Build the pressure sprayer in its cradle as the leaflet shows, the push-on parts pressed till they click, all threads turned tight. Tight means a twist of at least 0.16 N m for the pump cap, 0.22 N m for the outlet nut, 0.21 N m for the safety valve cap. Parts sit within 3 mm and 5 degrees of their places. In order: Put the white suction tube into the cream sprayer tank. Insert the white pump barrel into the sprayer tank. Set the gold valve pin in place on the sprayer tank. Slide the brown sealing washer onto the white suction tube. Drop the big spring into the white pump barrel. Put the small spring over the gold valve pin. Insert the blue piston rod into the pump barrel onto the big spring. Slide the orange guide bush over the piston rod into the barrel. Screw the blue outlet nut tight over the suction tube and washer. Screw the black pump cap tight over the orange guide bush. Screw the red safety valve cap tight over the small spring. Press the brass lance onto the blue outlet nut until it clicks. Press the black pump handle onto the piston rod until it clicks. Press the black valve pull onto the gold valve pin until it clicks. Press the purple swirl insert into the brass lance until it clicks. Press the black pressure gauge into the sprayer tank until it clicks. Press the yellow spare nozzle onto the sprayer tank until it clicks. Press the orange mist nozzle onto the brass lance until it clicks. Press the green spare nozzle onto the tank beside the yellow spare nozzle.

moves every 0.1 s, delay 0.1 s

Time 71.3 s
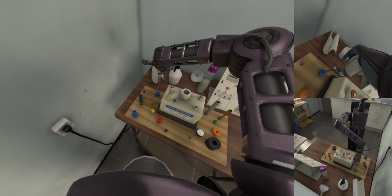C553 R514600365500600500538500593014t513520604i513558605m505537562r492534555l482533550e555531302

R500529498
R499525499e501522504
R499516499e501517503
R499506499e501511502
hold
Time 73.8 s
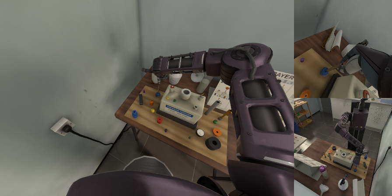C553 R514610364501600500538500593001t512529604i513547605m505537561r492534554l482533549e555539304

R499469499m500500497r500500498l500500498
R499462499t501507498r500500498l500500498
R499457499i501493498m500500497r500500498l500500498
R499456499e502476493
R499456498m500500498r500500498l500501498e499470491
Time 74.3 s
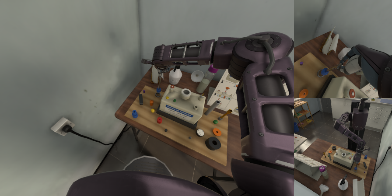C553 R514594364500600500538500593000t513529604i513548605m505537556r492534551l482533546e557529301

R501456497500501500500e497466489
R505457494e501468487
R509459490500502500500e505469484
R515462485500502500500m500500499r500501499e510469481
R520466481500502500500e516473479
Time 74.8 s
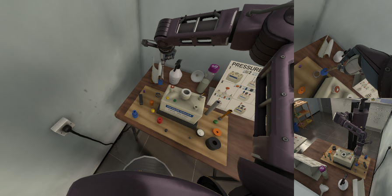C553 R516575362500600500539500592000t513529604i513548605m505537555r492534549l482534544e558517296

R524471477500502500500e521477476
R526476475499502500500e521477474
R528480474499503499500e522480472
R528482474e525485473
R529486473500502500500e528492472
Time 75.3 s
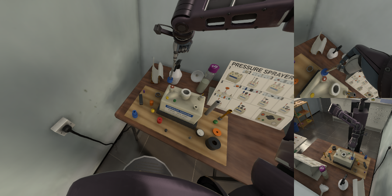C553 R530561351501600500543500590000t513529604i513548605m505537554r492535548l482534544e570504282

R530487473500502500500
R531493472500502500500
R529499473500502499500
R523511479499502500500
R514519486499502500500
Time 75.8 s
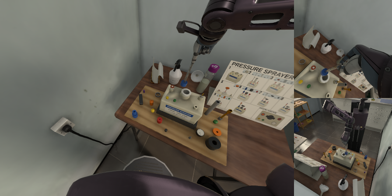C553 R543558339500600501545499589000t513529604i513548605m505537554r492535548l482534544e581503271

R506516494
hold
R499501499
hold
hold
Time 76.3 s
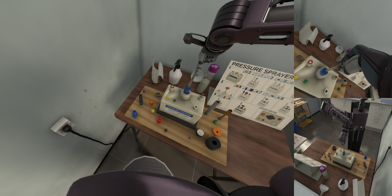C553 R547563336500600500547500588000t513529604i513548605m505537554r492535548l482534544e585506269

R499500500500500499500
R499500501500501498500
R499502502
R499503501
R499505500
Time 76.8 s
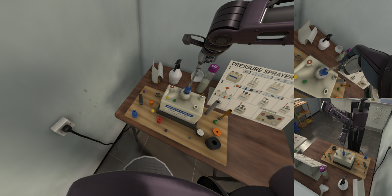C553 R547563336502600500548499588000t513529604i513548605m505537554r492535548l482534544e585506270

R499505499
R499505499
R498505500e499499501
R498505500
R498505500
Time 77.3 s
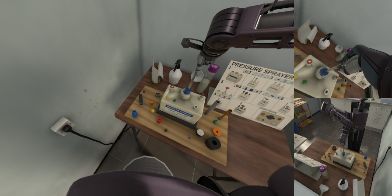C553 R547567336502600500548499588000t513529604i513548605m505537554r492535548l482534544e584506271

R499506499
R500506499
R499504499
Rt502507498r500501500l500501500
hold
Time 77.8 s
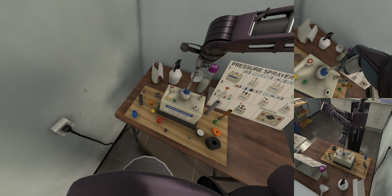C553 R547569336502600500548499588000t513529604i513548605m505537554r492535548l482534544e584507271

hold
hold
R499504499501499499500
R499510499
R499520499
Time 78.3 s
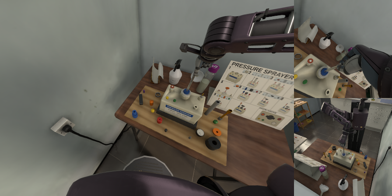C553 R547570336502600500547498588000t514529604i513548605m505537554r492536548l482535544e585508272

R499527500
R499533500
R500534500e499513512
R500530499
R499523499
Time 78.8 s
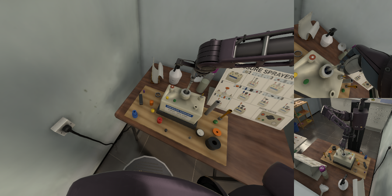C553 R548584336503600500547498588000t514529604i513548605m505537554r492536548l482535544e585514277

R498513499
hold
R499500499
hold
hold
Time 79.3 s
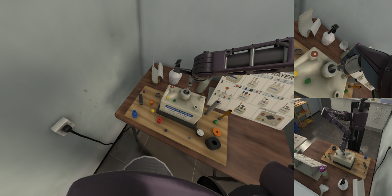C553 R548589336503600501547498588000t514529604i513548605m505537554r492536548l482535544e585516278

Rt500504499i501497499
Rt501500500i500499500
Rt500498500i500502500
R499497499t500496500i499504500
R500482498t499489500i499512500m500500502r500500501l500500501
R501468497t499478500i499523500m500501503l500498502
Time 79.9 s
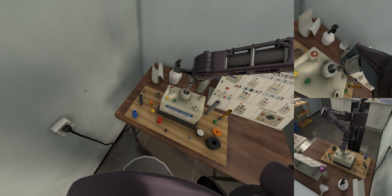C553 R548589336503600501547498588004t514527604i513550605m505537554r492536548l482535544e585516278

R501471497t499480500i500522500m500500504r500497503l500499502
Rm500500505r500498503l501498503
Rr500499503
Rm500499503r500500502l501499502
Rt500499500r500500502
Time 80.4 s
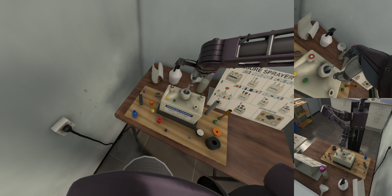C553 R548580335503600501547498588038t513505605i513574606m505537560r492534552l482533547e586512274

Rm500500501l500500501
Rm500500501r500500502l500500501
Rt500498500i501502500m500500504
Rt500494500i503507500m499504519
Rt500489500i505512500m499521536
Rt500488499i506512499m500541537l500500501
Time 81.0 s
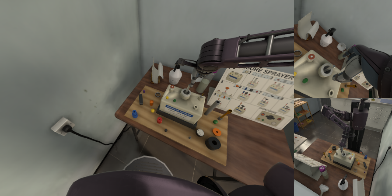C553 R548580335503600501547498588045t513500605i515579606m505537574r492533555l482532549e586512274

Rm501544524
Rt500496499m501532507
Rm501518500
hold
R501498498500499500500t500505501i500495500m500494499
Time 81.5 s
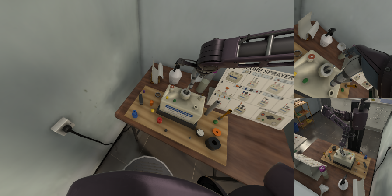C553 R548580335503600501547498588081t513490603i520588605m505589605r492533555l482532550e586512274

R509494491t500511501i500488501m500489500
R520493481500499500500t500513501m500488500e520501474
R530505472500499500500t500505500m500495500e529510466
R535521468500498500500t500504500i500501499m500496500
R535533468500498501500t500501500i500503499m500499500e539544464
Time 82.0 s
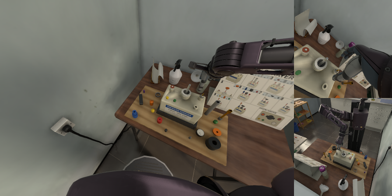C553 R559582327502600501545498589062t513501605i520576606m505576605r492533555l482532550e596516263

R535538468499498501500t500506500i500499500m500497500r500500499l500501499e540557459
R535539468499498500500t500501500m500499500r499500500l500501500e535563454
R535539468500498500500t500504500m500497500e527561447
R535538468500498500500t500499500m500501500r500500501l500500501e518555444
R534538469500498500500m500501500e510544442
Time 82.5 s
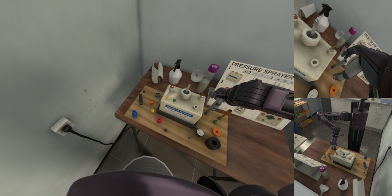C553 R576600311501600501541499591056t513506605i520575606m505573605r491533555l482533550e611543240

R534539469e503534444
R533541470500498500500e499524449
R530545473e497514462
R525548478499498500500e498505477
R517548485e501501495
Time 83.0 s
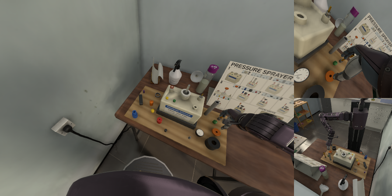C553 R591622298501600500539500592058t513504605i520575606m505575605r492533556l482533550e611554220

R509541492500498500500e502500508
R503526497
R500511499
hold
hold
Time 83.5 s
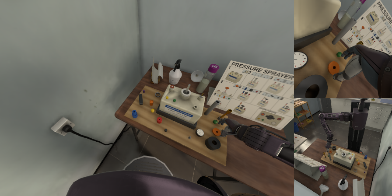C553 R594633296500600500537500593058t513504605i520575606m505575605r492533556l482533550e611554222

R499500500
R499506500
R498515500500501501500
R497522500
R498524500
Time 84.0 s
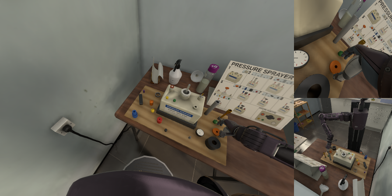C553 R593636296500600500538500593058t513504605i520575606m505575605r492533556l482533550e611554223

R499519500
R499510500
hold
hold
hold
R500500500499501499500t500504500i500497500m500495500
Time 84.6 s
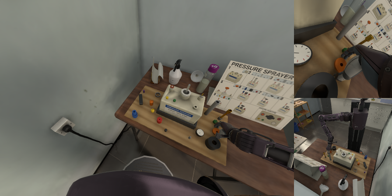C553 R593642296499600500538500593058t513504605i520575606m505575605r492533556l482533550e611555229

hold
Rt500504500m500495500
R499499500t500504500i500497500m500495500
Rt500504500m500495500
Rt500504500i500497500m500495500
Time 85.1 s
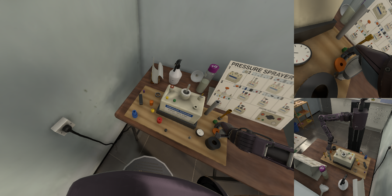C553 R593642295500600499539501592048t513509605i520571606m505568605r492533556l482533550e611555229

Rt500504500i500497500m500495500
Rt500504500i500496500m500495500
Rt500504500i500496500m500495500
Rt500499500i500495500m500500499
Ri500495500m500501500
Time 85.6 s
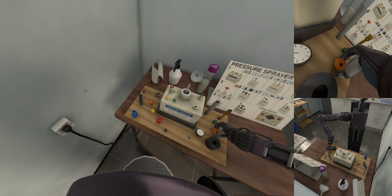C553 R593642295500600499539500592039t513513605i520566606m505563606r492533556l482533550e611555229

R499498500i500494500
R499490500t500502500i500498500
R499479501t500509499i500497499m500496499r500500499l500500499
R496465503t501515498i500495499m500494498r500500497l500500498
R492455506t501517497i499492498m500493498l501500498
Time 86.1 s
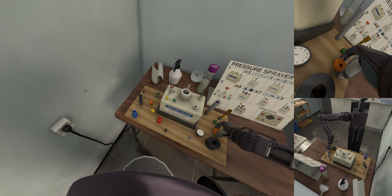C553 R593639295500600499539500592039t513512605i520563606m505563605r492533556l482533550e611555226

R485450512t501515497l501500498
R480451517t501516497i499490498m500492498r500500498l501500498
R475454522r500500498
R472457525r500500498l500500498
R468459527
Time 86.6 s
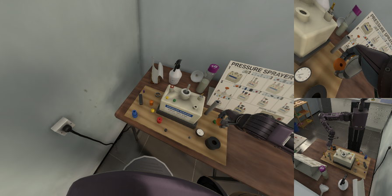C553 R585615303500600499539500592036t513514604i520562605m506562605r492533552l483533547e611552228

R467462529t502516497r500500498l500500498
R466464530
R466464530
R466464529r500501498l500501498
R465464529e485474546
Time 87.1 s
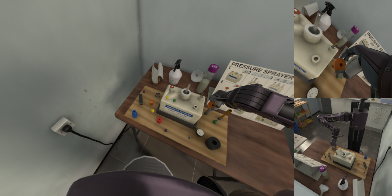C553 R571598315500600499539501592036t513514604i520562605m506562605r492533549l482533545e610547245

R465464530e481464544
R465464530e475455541
R464468530r499501499l500501499e471453537
R464475530e467455533
R472493524e471468526
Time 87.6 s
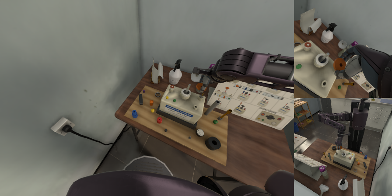C553 R553580331500600499539501592036t513514604i520562605m506562605r492535547l482535543e596526270

R481509516e480483518
R492513507e491495509
R497507501501499500500e497499503
R499501499
hold
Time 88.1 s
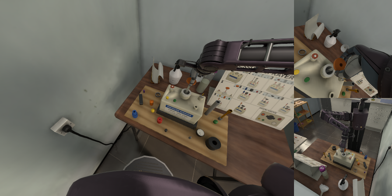C553 R547582337501600499538500592036t513514604i520562605m506562605r491535547l482535542e591521275

R498499499500500500500
R499501499
R499502499
R499504498500499499500
R499505499
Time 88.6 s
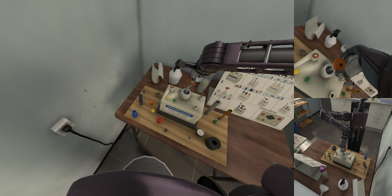C553 R547583336501600500538500593036t513514604i520562605m506562605r491535547l482535542e591522275

R499506499
R499505499
R498505499
R498505499
R499505500
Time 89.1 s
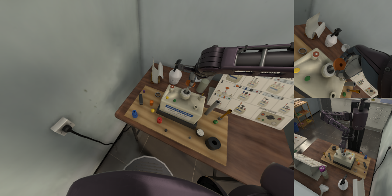C553 R547586336501600500537500593036t513514604i520562605m506562605r491535547l482535542e591523276

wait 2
R499499499
hold
R498500499
R499504499
R499510499501501499500
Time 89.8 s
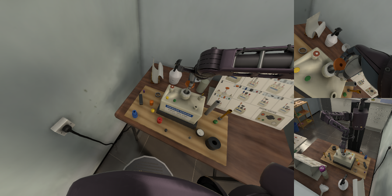C553 R547587336501600500537500593036t513514604i520562605m506562605r491535547l482535542e591524276

R499520499
R499527500500500500500
R499528500
R500523500
R499514499e498505504
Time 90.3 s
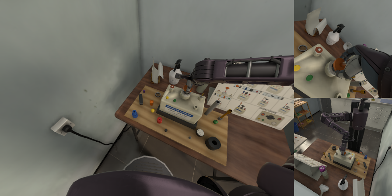C553 R547597336501600500538500593036t513514604i520562605m506562605r491535547l482535542e591530279

Rt503516497r500501500
hold
hold
hold
R499499500500501500500t500508499i499495499m500496499
